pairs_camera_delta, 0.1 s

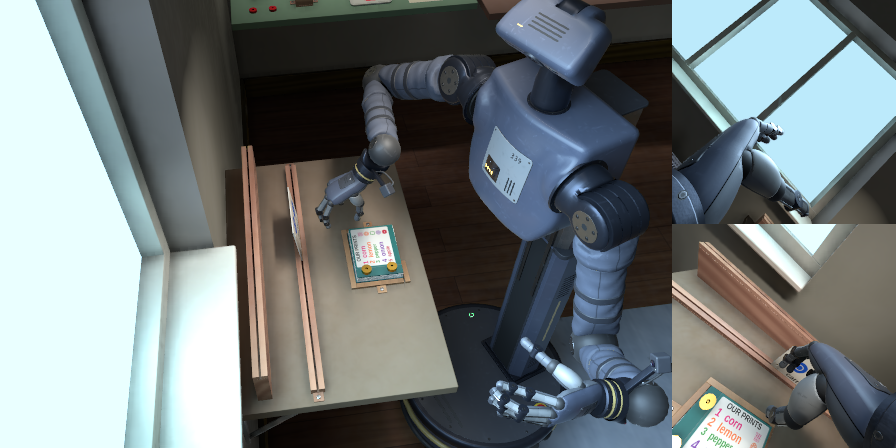R 16 -12 1536, 2 66 75, -98 17 -12, 59, tips 15 10 124, 23 84 126, 7 84 125, -10 40 66, -21 39 60. L 277 219 955, -81 -51 30, 54 -44 72, 96, tips 15 12 123, 21 -106 124, 4 -106 125, -13 -107 122, -28 -104 102. Camera 1313, -2 -66 -75

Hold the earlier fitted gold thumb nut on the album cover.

R: position x=-8 y=-13 z=-2 rotation rx=-0.1 ry=-1.3 rz=-1.6 grip=+1 thumb thumb_x=+0 thumb_y=+0 thumb_z=+0 index index_x=+0 index_y=+0 index_z=+0 middle middle_x=+0 middle_y=+1 middle_z=+0 ring ring_x=+0 ring_y=+0 ring_z=+0 little little_x=+0 little_y=+0 little_z=-1 | L: position x=+0 y=+0 z=+0
